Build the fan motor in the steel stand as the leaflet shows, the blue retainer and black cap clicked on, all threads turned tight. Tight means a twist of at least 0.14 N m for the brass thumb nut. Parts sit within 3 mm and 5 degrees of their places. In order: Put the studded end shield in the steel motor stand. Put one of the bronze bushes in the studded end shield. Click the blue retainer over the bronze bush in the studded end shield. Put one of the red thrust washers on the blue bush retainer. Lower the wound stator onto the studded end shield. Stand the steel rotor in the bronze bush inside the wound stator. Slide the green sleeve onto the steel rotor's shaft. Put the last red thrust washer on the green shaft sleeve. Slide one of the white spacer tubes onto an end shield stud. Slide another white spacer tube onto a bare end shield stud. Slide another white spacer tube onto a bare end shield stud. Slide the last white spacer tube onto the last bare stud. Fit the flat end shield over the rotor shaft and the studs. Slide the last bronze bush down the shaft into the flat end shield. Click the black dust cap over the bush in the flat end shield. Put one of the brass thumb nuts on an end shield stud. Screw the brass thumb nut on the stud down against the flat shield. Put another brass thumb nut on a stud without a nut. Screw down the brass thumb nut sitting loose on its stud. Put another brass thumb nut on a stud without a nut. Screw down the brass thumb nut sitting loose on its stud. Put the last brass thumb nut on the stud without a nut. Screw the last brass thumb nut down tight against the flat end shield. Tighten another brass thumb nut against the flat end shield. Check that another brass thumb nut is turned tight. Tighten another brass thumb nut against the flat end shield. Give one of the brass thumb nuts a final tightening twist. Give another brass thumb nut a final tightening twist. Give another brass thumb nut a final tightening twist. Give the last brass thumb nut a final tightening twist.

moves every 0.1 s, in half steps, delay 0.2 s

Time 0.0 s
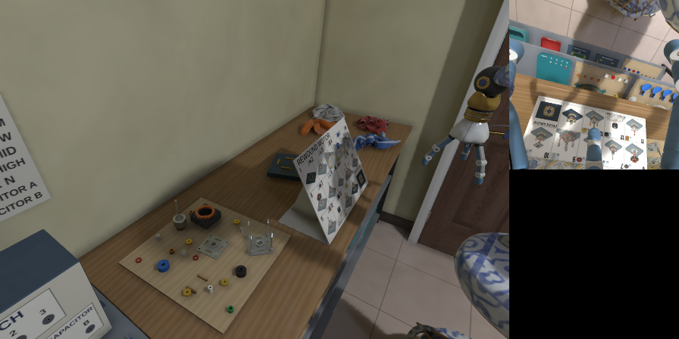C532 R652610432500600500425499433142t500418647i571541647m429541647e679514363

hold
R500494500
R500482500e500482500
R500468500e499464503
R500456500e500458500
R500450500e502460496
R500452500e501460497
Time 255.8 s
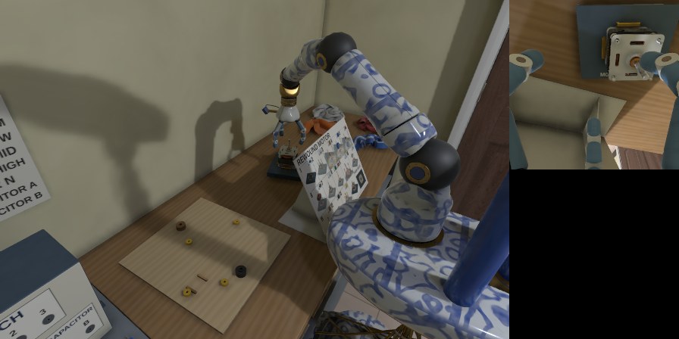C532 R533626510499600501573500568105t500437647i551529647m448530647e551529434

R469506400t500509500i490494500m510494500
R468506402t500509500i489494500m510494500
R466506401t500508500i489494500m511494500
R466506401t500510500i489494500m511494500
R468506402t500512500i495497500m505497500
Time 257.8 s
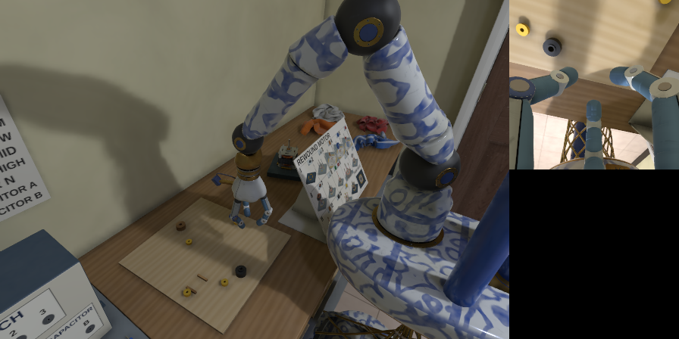C532 R497633399500600500573500569039t500472647i524513647m476514647e544509373

R485572453
R492574475
R498562491
R500548500
R500528502
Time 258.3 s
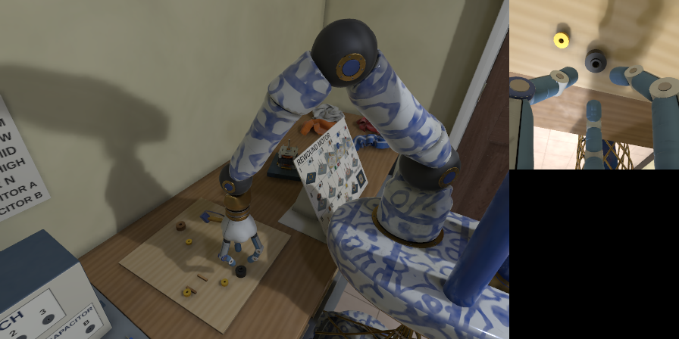C532 R490651380501600500573499569039t500472647i524513647m476514647e533520365

R500512502
hold
hold
hold
R501510504
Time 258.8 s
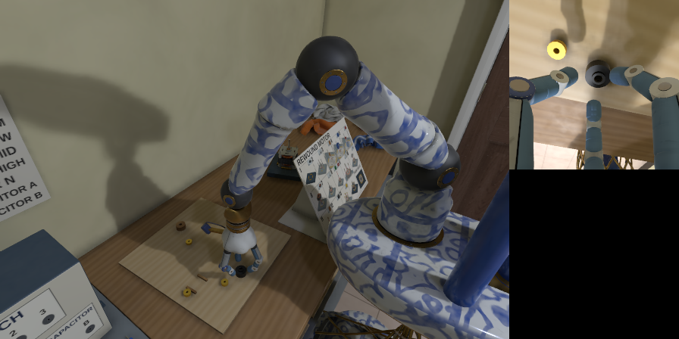C532 R490658379500600500573500569039t500472647i524513647m476514647e529525366

R501520506
R499524506
R500520502
R500512500
R500506500
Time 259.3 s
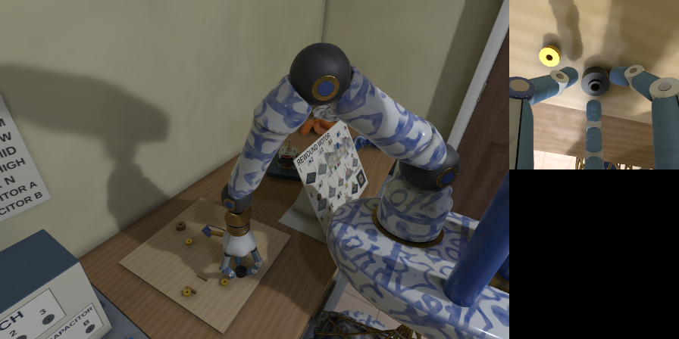C532 R490662380500600500573500569039t500472647i524513647m476514647e527527367

R500504500
hold
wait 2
Rt500505500i495497500m505497500
hold
Rt500505500i495497500m505497500
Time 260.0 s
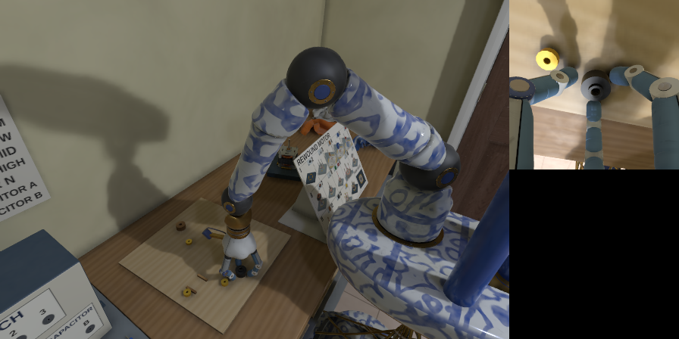C532 R490664380500600500573500569038t500473647i524513647m476513647e525529368

Rt500505500i495497500m505497500
Rt500502499i498499499m502499499
Rt500505497i493496496m508496496
Rt500509495i488493493m513493493
Rt500511495i485492492m515492492
Ri486492493m514492493
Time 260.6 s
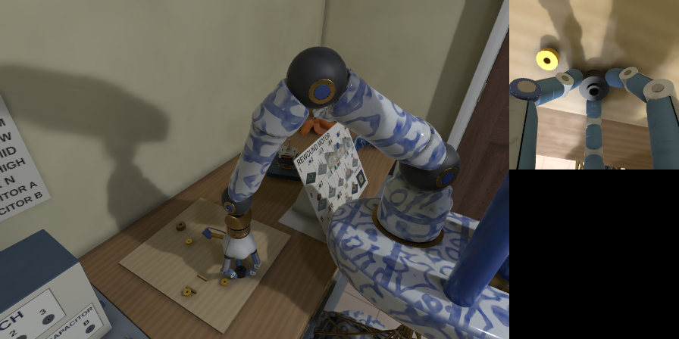C532 R490664380500600500573500569029t500478647i519511647m480511647e526529368

hold
hold
R500478500i486493494
R500452500
R502430500
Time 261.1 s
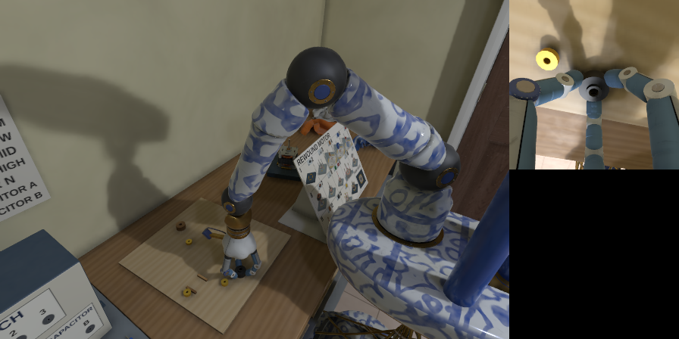C532 R490664380500600500573500569026t500479646i518510646m482511646e525529368

R501412502
R501404504
R502400509
R507402522
R513408538
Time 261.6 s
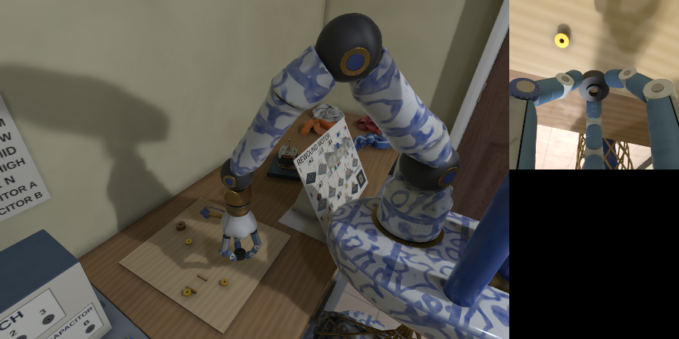C532 R490643381499600500573501569026t500479646i518510646m482511646e537516366

R519422558
R525440576
R530462589
R532478598
R533490601
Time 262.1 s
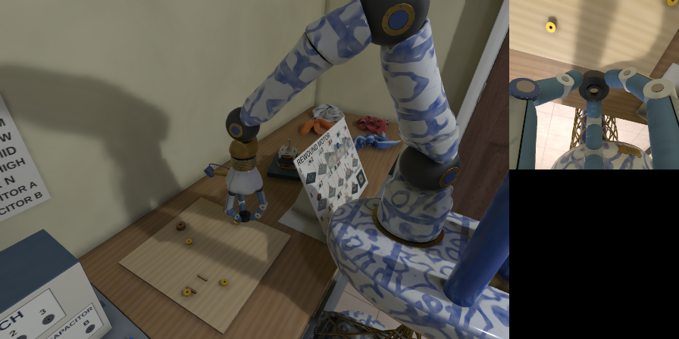C532 R494622391499600500573501569026t500479646i518510646m482511646e552504372

R532498598
R534500599
R534500599t500510496m513491494
R534500599
R532500598
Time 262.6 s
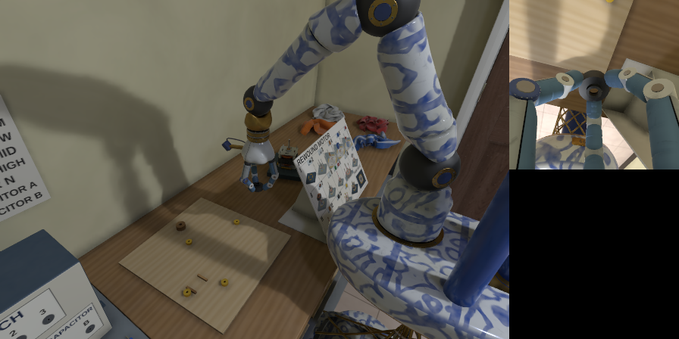C532 R504617421500600499573501569026t500479646i518510646m482511646e553503383

R532500598
R532498598
R534500599
R534500599
R532500598
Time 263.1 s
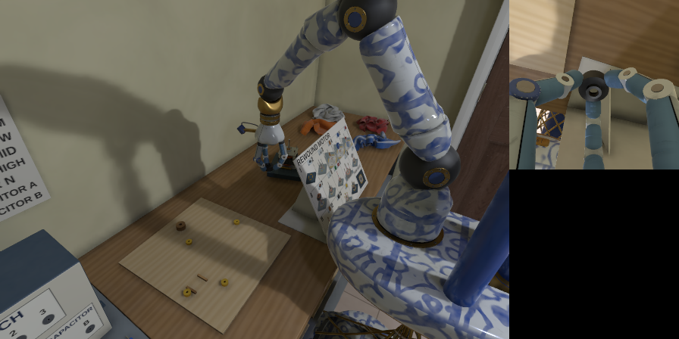C532 R513617449500600499573501569026t500478646i518510646m481510646e550506396

R534500599
R534500599
R534500599
R534500597
R532500598
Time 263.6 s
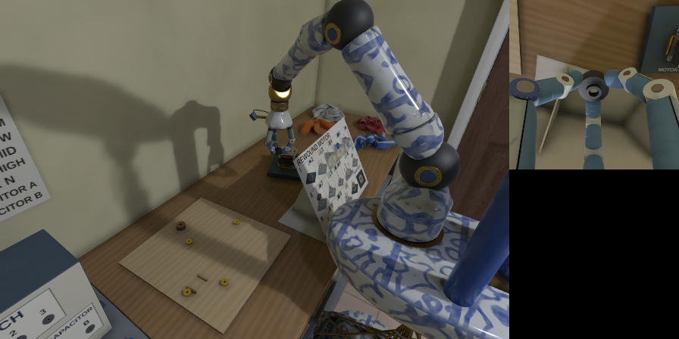C532 R522617477500600499573501569026t500478646i518510646m481510646e548514412

R532498598
R534500599
R534500597
R531500594502500499500
R525508582
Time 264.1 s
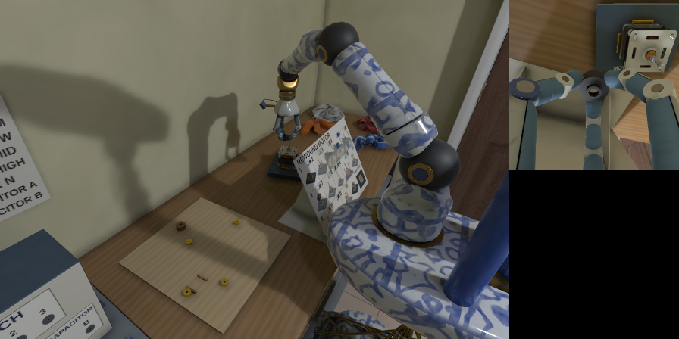C532 R531617504500600499572501569026t500478646i518510646m481510646e550526431

R521516565
R513524538
R504530515
R499518504m514493493
hold
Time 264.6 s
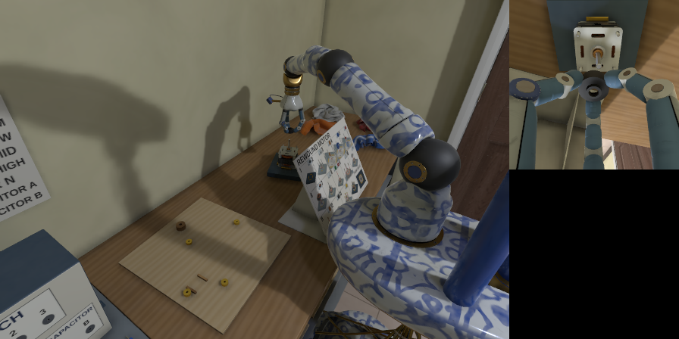C532 R538621524501600499572500569026t500478646i518510646m481510646e555543447

hold
R501504504
R501510506
R501516504
R500518500
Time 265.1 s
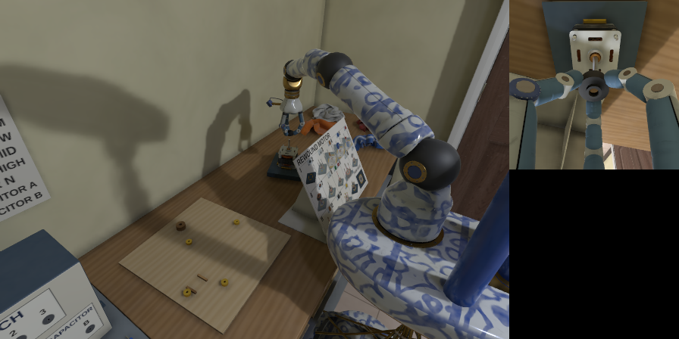C532 R538623525500600500572500569026t500478646i518510646m481510646e555544447

R500516500
R500512500
R500510500
R499508498
R498508500
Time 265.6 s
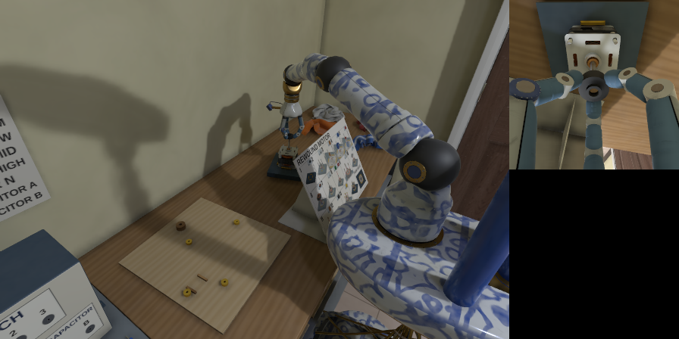C532 R538628526500600500573500569026t500478646i518510646m481510646e555546448

R500510500
R502514500
R500518500
R500524500
R500528500
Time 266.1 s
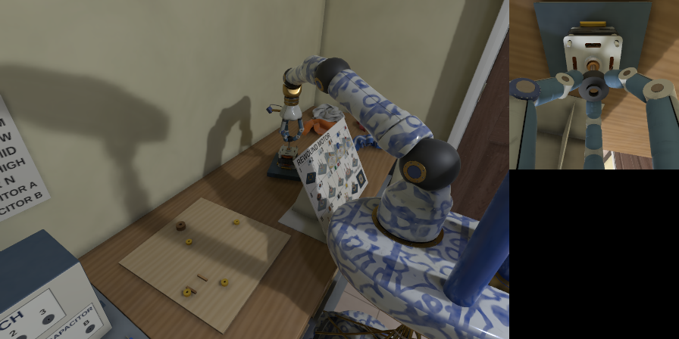C532 R538631526500600500572500569026t500478646i518510646m481510646e555547449

R500524500
R500518500
R500514500
R500512500
R500510500
